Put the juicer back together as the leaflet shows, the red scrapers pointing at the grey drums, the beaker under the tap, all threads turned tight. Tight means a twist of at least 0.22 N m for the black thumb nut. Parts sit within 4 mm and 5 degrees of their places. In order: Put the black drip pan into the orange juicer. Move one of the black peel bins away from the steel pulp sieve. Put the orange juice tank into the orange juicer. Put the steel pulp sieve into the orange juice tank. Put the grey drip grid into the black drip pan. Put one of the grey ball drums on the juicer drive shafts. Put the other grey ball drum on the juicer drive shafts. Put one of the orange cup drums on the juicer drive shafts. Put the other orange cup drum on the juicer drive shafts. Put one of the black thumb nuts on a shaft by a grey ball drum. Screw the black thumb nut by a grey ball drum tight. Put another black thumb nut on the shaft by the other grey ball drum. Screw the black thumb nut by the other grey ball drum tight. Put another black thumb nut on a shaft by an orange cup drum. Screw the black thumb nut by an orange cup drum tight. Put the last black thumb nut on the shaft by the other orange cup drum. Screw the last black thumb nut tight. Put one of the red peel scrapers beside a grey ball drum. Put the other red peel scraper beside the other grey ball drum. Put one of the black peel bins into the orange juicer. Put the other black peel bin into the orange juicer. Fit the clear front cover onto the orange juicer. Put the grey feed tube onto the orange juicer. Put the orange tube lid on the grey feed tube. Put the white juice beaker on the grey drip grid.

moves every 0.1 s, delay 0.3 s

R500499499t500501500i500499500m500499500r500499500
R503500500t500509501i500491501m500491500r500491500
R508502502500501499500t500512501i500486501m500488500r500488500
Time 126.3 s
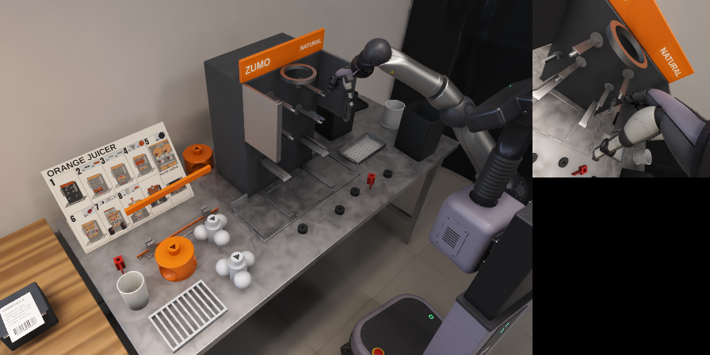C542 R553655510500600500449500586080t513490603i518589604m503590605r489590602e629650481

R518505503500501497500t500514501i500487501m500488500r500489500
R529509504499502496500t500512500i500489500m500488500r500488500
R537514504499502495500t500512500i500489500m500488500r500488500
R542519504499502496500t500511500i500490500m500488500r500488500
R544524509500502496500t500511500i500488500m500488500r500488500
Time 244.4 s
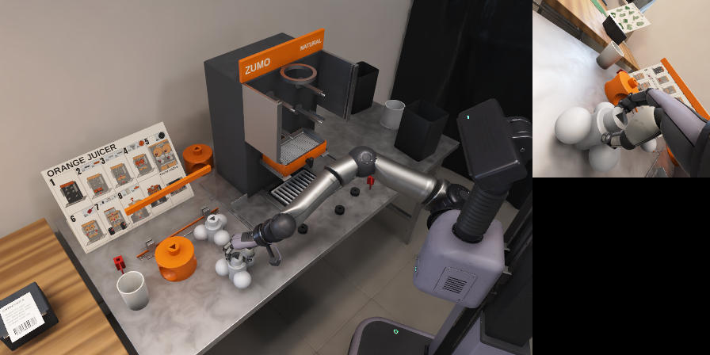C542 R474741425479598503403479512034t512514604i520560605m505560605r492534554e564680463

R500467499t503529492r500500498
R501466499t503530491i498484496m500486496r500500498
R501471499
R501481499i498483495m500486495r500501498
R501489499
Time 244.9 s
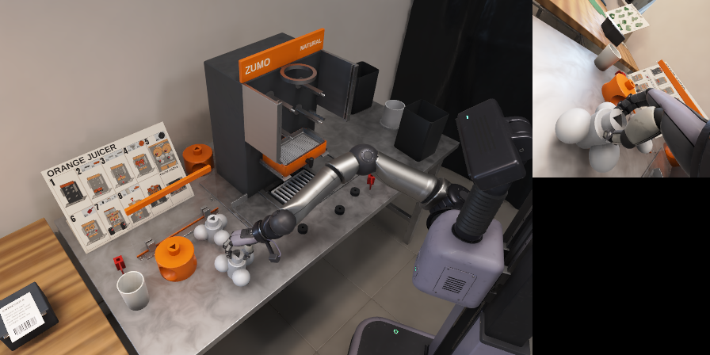C542 R473736425479598503403479512029t512516604i520557605m505557604r492534551e565677463

hold
hold
Rt502530490r500501499
hold
R502497501499501500500
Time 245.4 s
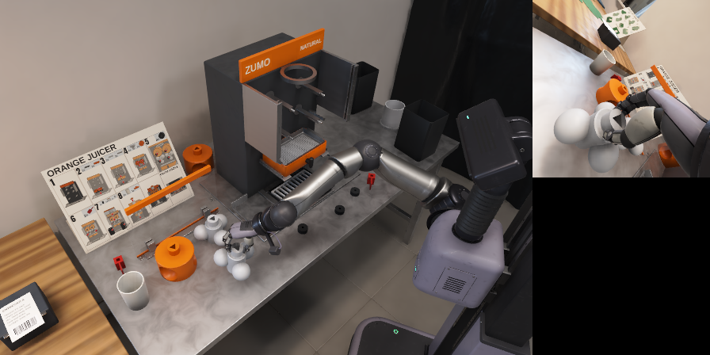C542 R473729425479598503403479512028t512515605i520557606m506556605r492535548e567674463

R505493503496505499500
R510488507492510499500
R517480512487516498500
R522475515483521498500
R526472518480525499500
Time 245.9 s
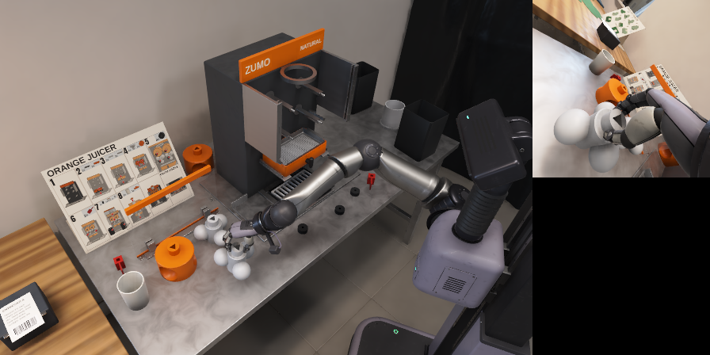C542 R474728425479598502403479514028t512515604i520557606m506556605r492536547e567674463

R527472518479528500500
R528472518480529502500e522487522
R528473517480529503500
R528475517481529504500
R528476516481529505500t504529491m499486494r500501500
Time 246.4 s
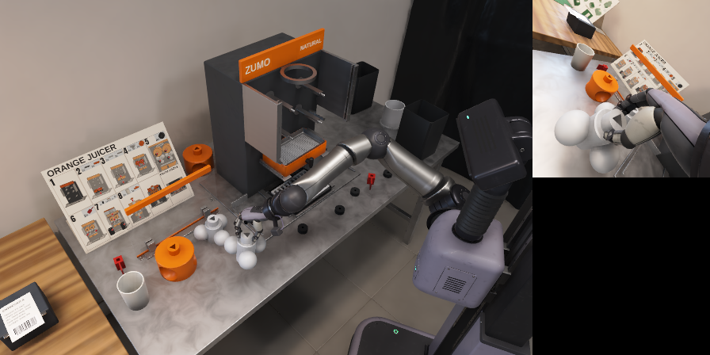C542 R482720431479597485411487545028t511515604i520557606m506557605r492536547e573668471

R528477515481529506500
R528478515482529507500
R528480515482529508500
R529481514482529508500
R529483513482529509500
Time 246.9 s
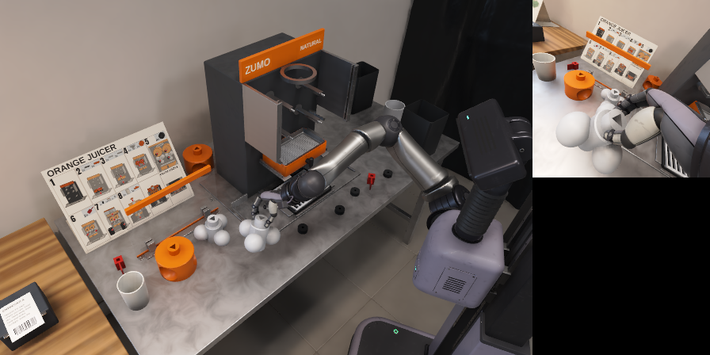C542 R492710437464588471437500578028t511515604i520556606m505556605r492536547e583664478

R529483513482529510500
R529485513483529510500
R529486513483529510500
R528487513483529511500
R528489513483529511500
